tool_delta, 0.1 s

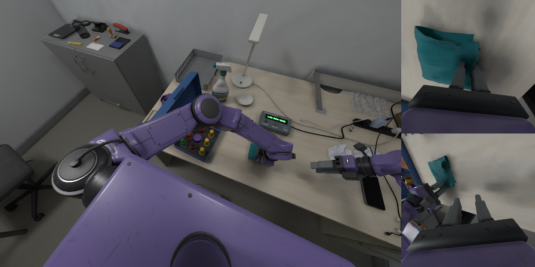R 501 577 141, -50 85 18, 80 53 -28, 34. L 310 682 214, 5 99 15, -31 16 -94, 19. Base. Head 25 62. Camera 698, 0 88 47, 100 0 0

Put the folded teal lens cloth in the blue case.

R500500500 L500496501509500500493
